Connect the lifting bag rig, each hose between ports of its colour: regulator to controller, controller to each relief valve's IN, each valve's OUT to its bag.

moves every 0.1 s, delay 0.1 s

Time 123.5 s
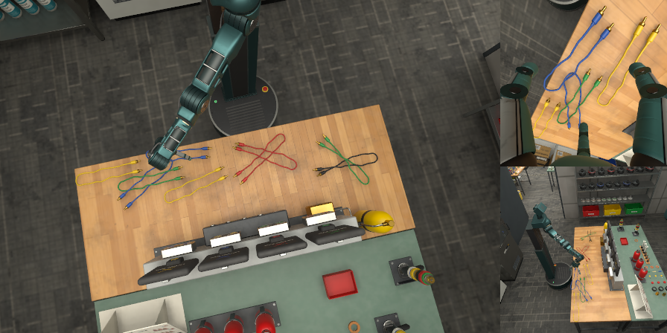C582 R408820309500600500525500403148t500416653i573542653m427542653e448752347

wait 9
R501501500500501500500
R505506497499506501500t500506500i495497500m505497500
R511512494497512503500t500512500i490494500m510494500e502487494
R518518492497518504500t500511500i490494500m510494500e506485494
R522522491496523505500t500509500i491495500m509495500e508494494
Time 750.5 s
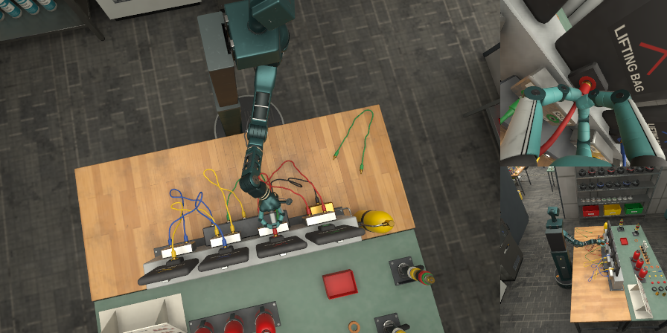C582 R525806224521534408419454464001t500487638i500500630m488507638e508806330

Rt500485500i527515507m487508499
Rt500494501i511506503m493504501
Ri502501501m498501501
hold
Rt500501500
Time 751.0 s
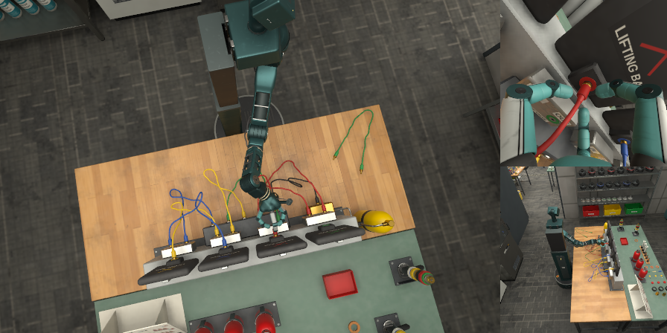C582 R525806224521534408419454464037t500473636i524514637m477513636e508806330

hold
hold
R500499502
R498495507m501500500
R497490515
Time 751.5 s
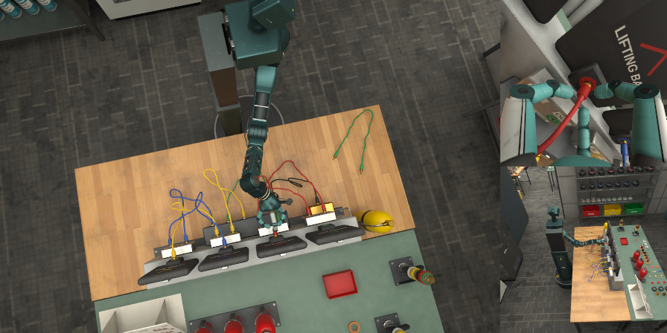C582 R525806225521534408419454464036t500474636i523513637m477513637e508806330

R496480530498499502500
R496473543495496505500
R502481542490493512500
R510493534486490518500
R517501529485488520500
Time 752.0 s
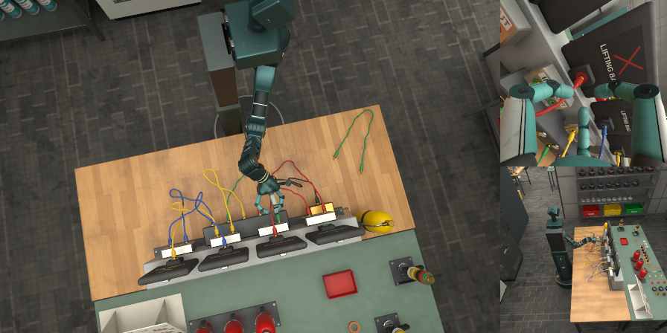C582 R525796243524526406428440465035t500474636i523513637m478513637e507814337

R520504527485487521500
R523507527486488522500
R525511527488488522500
R528514525489488523500
R531518523491488524500
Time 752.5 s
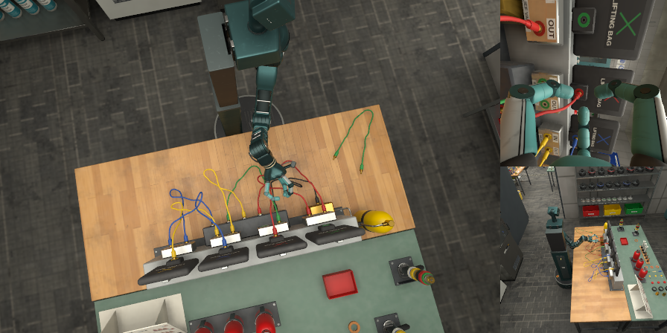C582 R537799258538514408467410472035t500474636i523513637m478513637e513824349

R533521522492489524500
R534522521493489525500
R534523519494489525500
R533523518496489525500
R532523518497488526500
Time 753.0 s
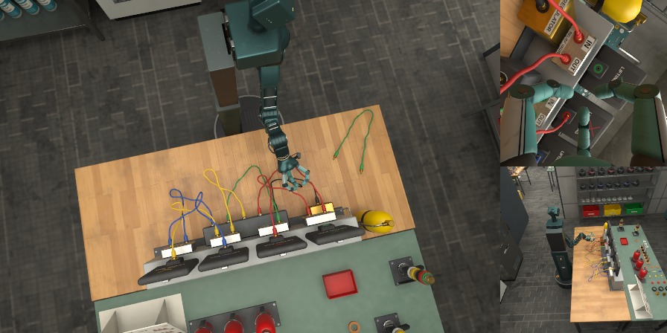C582 R555811270549522415517403484035t500474636i523513637m478513637e523830359

R531523517497488526500
R530522517497488525500
R529520518497488525500
R528519518498488525500
R527517518498488525500
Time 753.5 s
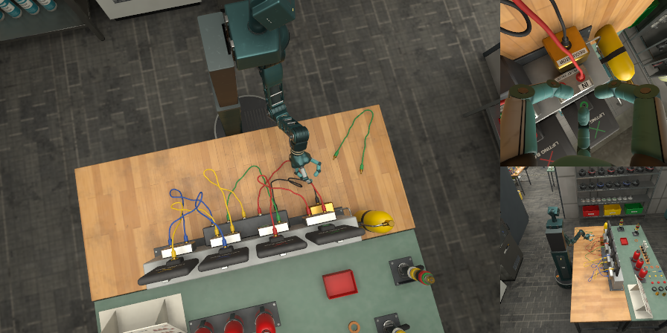C582 R572824280551542425563422500035t500474636i523513637m478513637e532831366

R526516518499487525500
R525516518499487525500
R525515518500487525500
R526515519501487525500
R526515519501487525500
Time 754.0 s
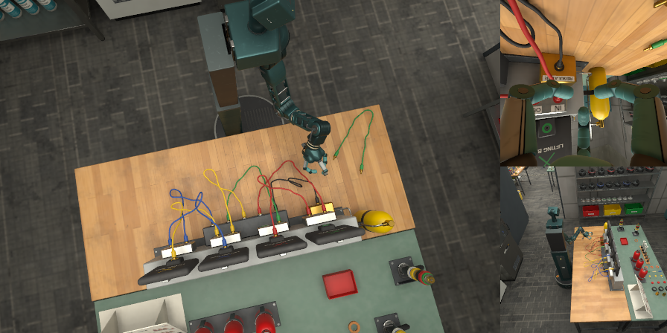C582 R586833290543564436589460520035t500474636i523513637m478513637e541830369

R525515519501487525500
R525515519502487525500
R526516520503488525500
R526516520503488525500
R526517520502488525500
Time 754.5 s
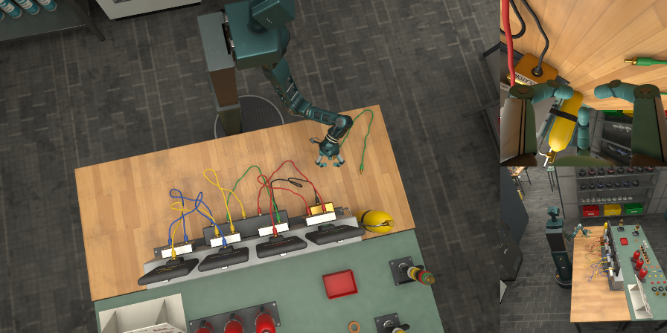C582 R599843301521582447591503542035t500474636i523513637m478513637e553827372

R525518520502487525500
R524518521502487524500
R523518522501487524500
R522518523501487524500
R519517523500486524500
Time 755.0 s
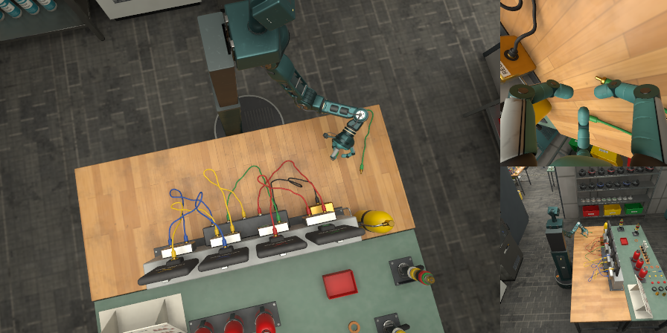C582 R612853313493587451567541562035t500474636i523513637m478513637e566820376

R517516523499486523500
R513513519499488519500
R508508514500492513500
R503504507500496507500
hold
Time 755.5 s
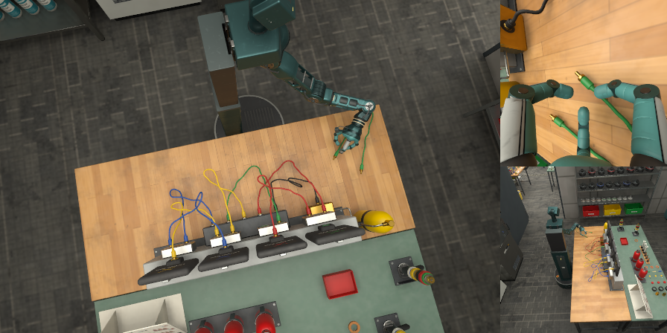C582 R618859323474580446536560572035t500474636i523513637m478513637e576814382

R500500500
hold
R499502499
R496511493
R493520487500502500500
R492521485
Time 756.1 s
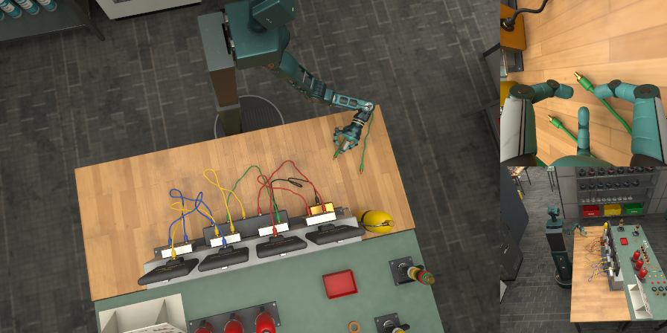C582 R617861322473580446535560572035t500474636i523513637m478513637e576813382

R493518487501502499500
R495513491
R497507495
R498504498
hold
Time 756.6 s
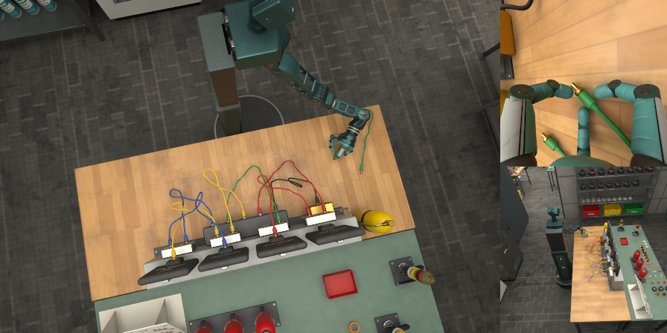C582 R614870316472580447538559571035t500474636i523513637m478513637e578811378

hold
R499502499t500505500i495497500m505497500
R499503498t500511500i490494500m510494500
Rt500501499i498499499m502499499
R499504499t500502498i496497497m504497497
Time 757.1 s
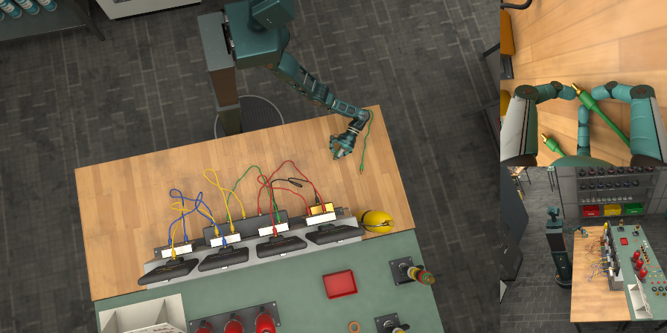C582 R614870316472581448538559571022t500481637i517510637m483510637e578810377

Rt500504497i494496495m506496495
hold
R499503500
Rt500501500m506497497
R499500500i494497497
